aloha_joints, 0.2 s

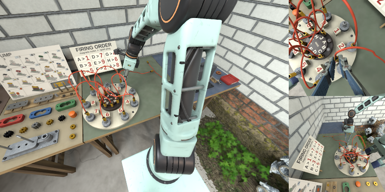R joints 25 19 21 105 16 53 -83, 517 29 139, 13 32 -94, 93 -38 -1, 14. Torso joints 305. Base. Camera -9 105 587, 60 -25 -76, -38 -92 0
[0.443, 0.329, 0.371, 1.831, 0.282, 0.922, -1.440, 0.10, 0.305, 0.000, 0.000, 0.000]

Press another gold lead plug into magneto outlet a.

[0.513, 0.401, 0.458, 1.827, 0.437, 0.904, -1.657, 0.00, 0.305, 0.000, 0.000, 0.000]
